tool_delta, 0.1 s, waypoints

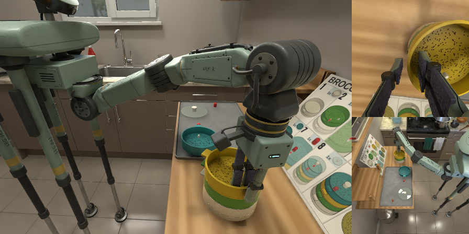R 144 301 249, 0 100 1, -11 -1 99, 26. Base. Camera 414, 0 48 88, 100 1 0

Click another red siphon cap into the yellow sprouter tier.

R500501476500500500500 B500500500
